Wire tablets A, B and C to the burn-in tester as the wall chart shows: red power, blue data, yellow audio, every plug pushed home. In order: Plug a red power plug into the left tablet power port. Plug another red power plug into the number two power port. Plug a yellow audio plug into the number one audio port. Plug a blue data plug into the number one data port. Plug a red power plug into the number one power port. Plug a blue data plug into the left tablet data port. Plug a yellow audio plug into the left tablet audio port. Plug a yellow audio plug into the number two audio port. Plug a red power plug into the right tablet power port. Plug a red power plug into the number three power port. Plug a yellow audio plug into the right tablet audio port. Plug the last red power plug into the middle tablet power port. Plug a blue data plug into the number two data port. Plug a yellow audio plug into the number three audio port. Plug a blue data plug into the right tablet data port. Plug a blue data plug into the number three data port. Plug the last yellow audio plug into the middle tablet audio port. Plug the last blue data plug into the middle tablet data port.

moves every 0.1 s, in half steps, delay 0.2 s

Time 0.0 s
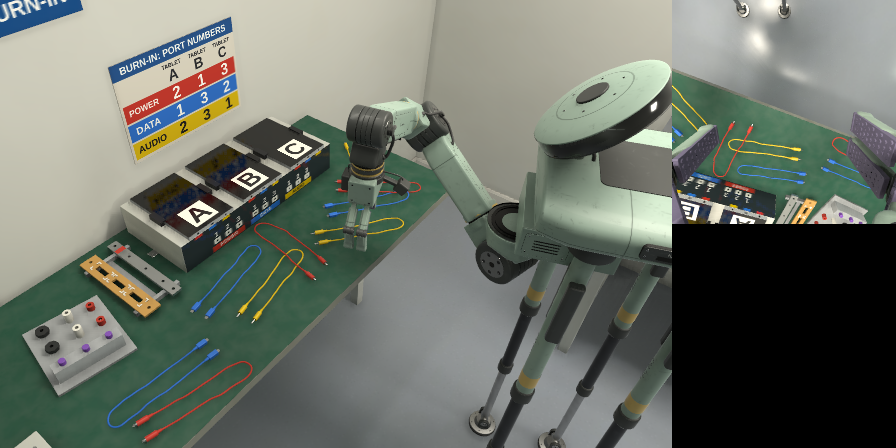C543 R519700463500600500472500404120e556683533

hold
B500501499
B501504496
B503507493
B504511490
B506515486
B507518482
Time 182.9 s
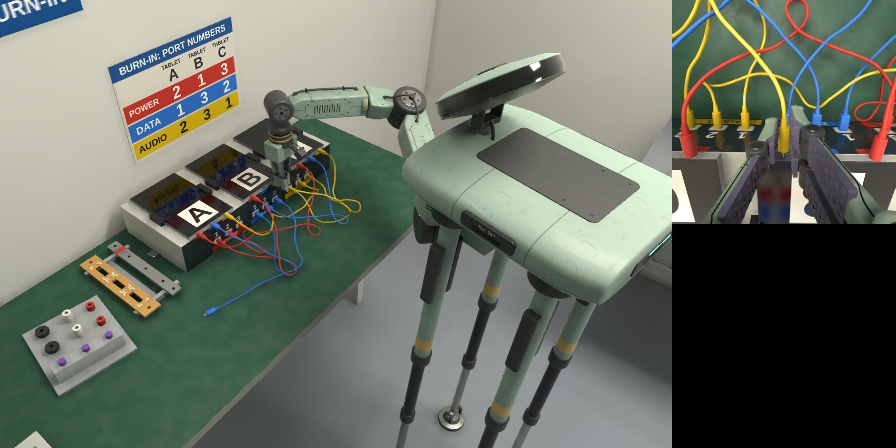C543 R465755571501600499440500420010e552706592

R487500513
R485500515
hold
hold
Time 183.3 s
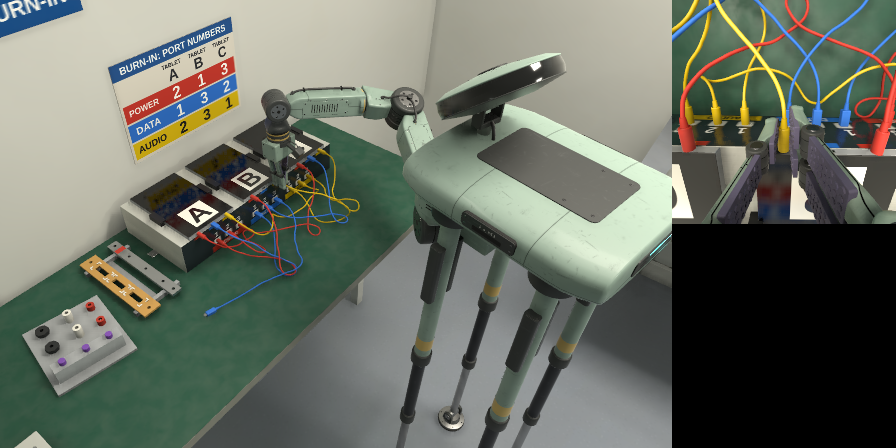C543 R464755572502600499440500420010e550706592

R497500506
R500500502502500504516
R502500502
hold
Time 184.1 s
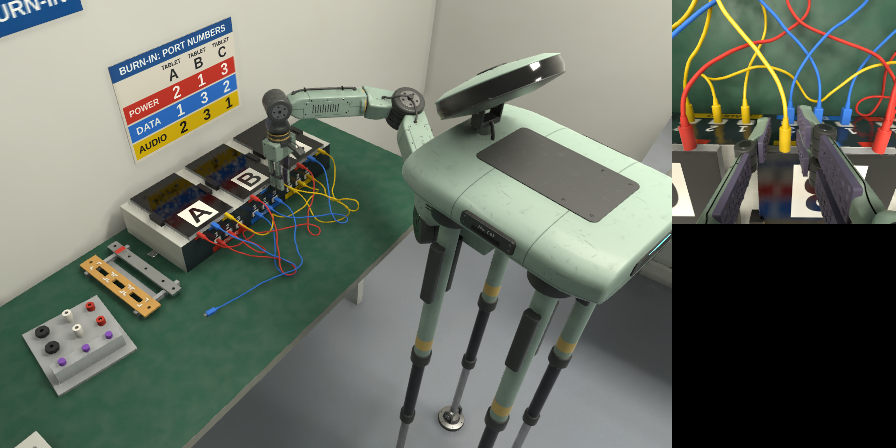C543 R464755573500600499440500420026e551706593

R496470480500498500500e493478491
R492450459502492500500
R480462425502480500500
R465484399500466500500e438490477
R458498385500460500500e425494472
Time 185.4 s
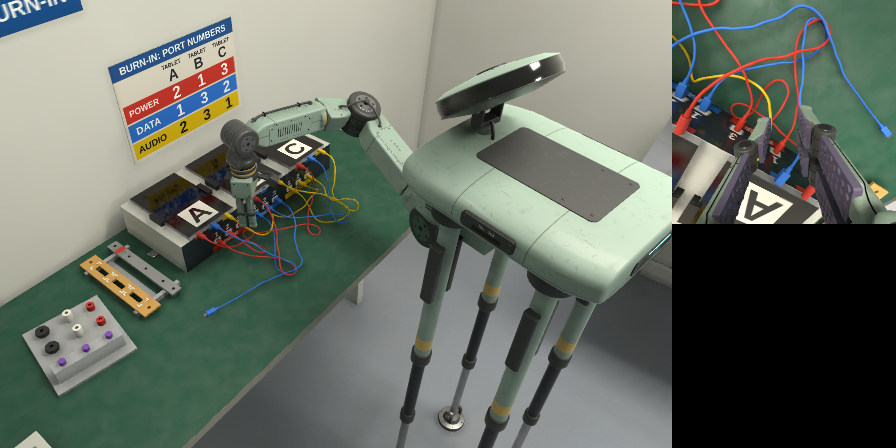C543 R445747517500600500502500400026e512701570

R460502387498458502500e431510422
R460506391498460502500e437512417
R461516393500460502500e443516417
R466540413500464502500e454528434
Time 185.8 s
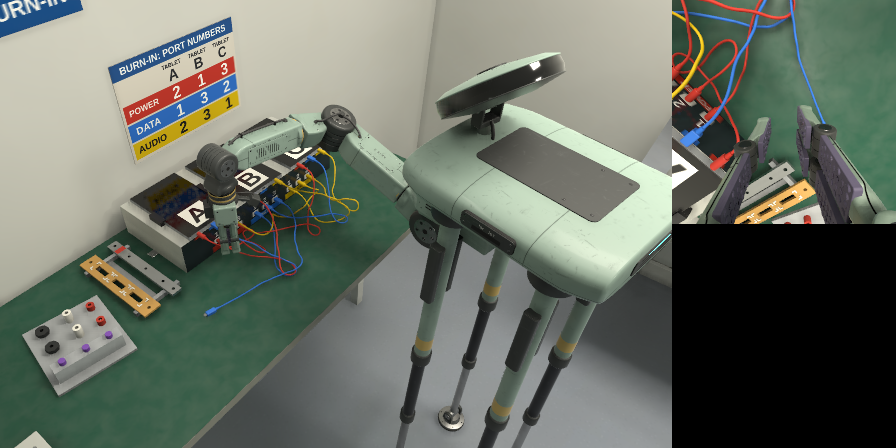C543 R436747492499600500533500406026e497703553

R476564434498466502500e464538455
R487574465498470502500e479540484
R495570486498476502500e488536503
R498542500
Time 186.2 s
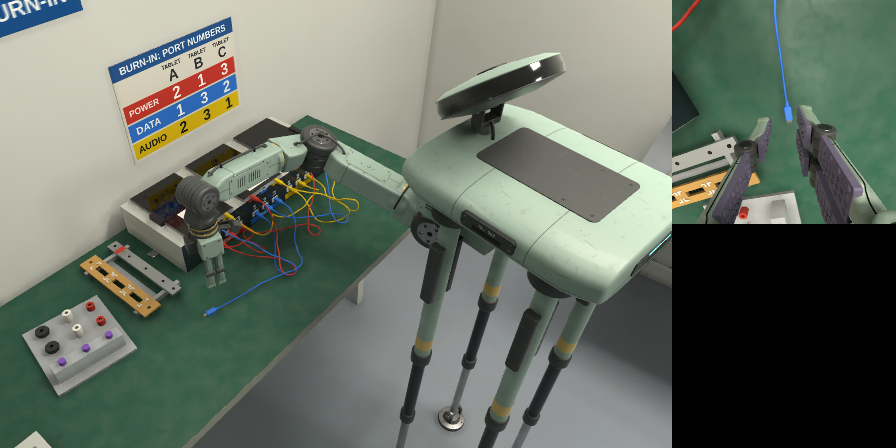C543 R430757474499600499558500418026e488710542

hold
R500500502500500500500
hold
R500504500
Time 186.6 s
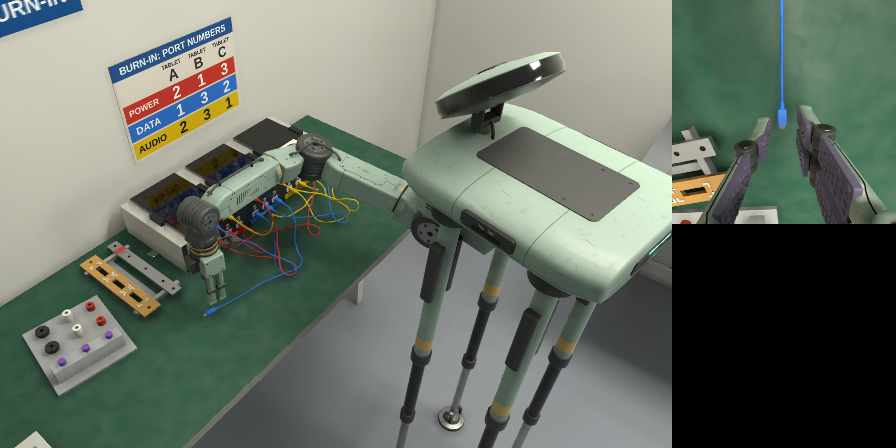C543 R429765473499600499564500423026e488713543

R498524502
R496546502
R496554502
R498550500502498498500
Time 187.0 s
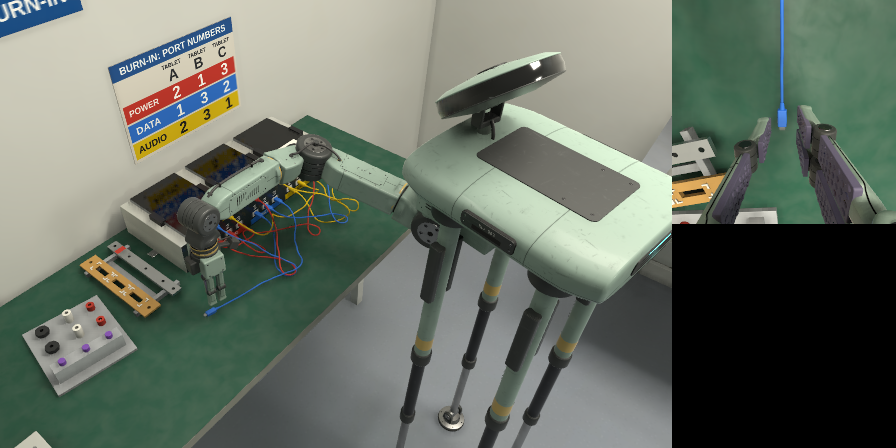C543 R429768473499600499564500423026e487716543

R498540500e496514496
R500530500500500500474e498504498
R500516500e500504502
hold
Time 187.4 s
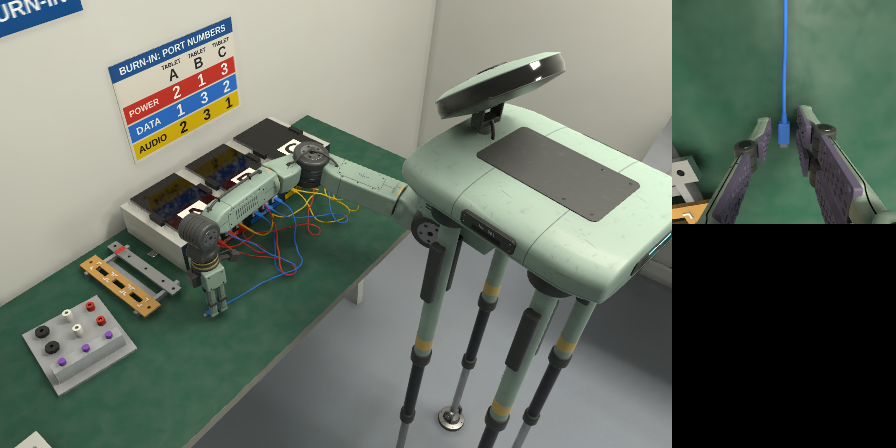C543 R428778474500600500565500424026e486720543

R500500500
hold
hold
hold
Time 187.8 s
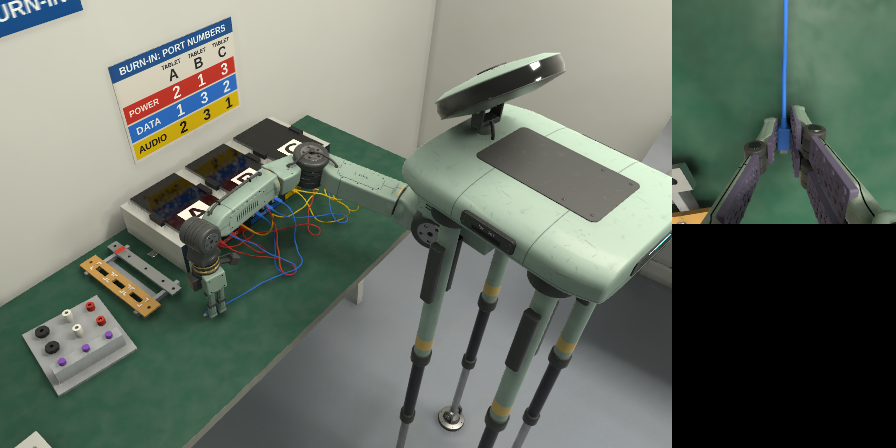C543 R428780474499600500564500423013e486720543

hold
hold
hold
R500470500500502500500
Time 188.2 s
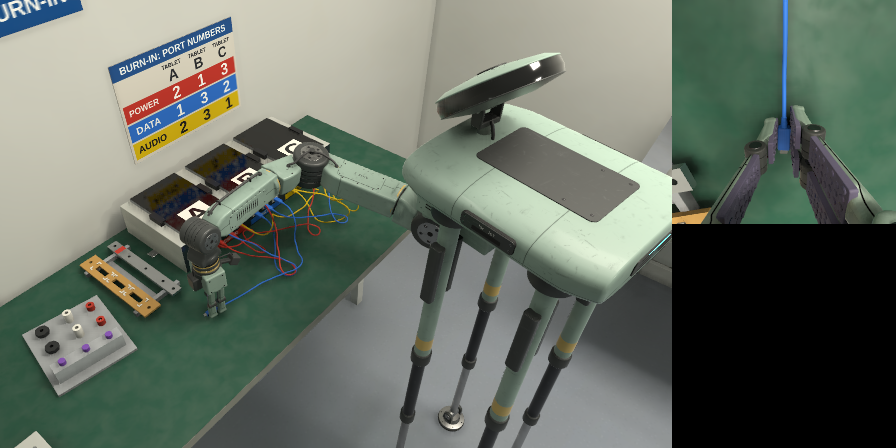C543 R428780474500600500564500423012e486720543

R500440500500506500500
R500424500500514500500
R500420502502524498500e507456487
R505414514502532498500e514448495
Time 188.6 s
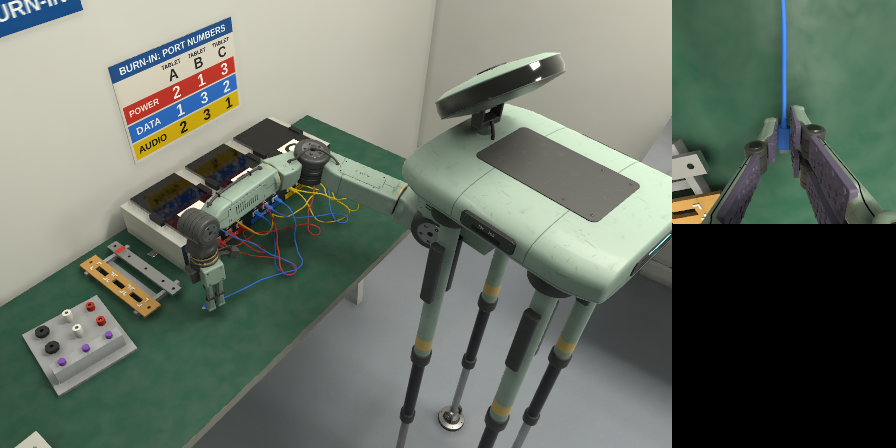C543 R428769474499600499560500420012e487716543

R515414529500536500500e523448514
R525432556500538500500
R535448581500540498500
R542474597500542498500
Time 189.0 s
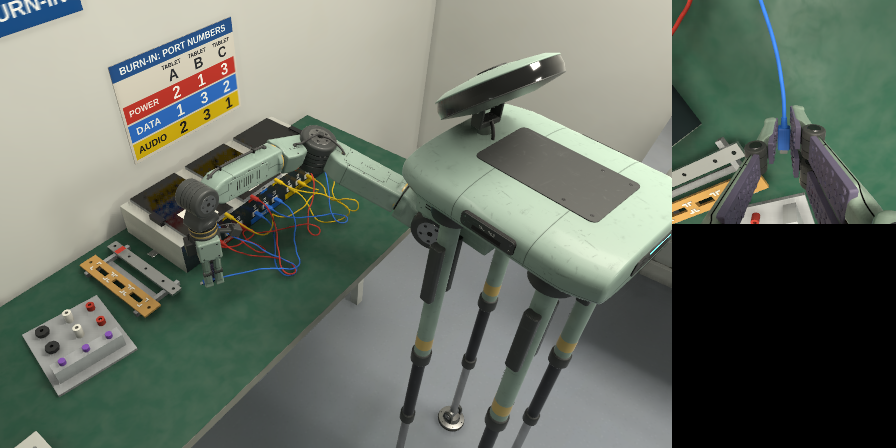C543 R432752480499600500537500407012e492705546

R547492602500542498500e564484585
R547500602500540498500e569484580
R545500601500540498500e570488572
R545502601500540498500e572492566
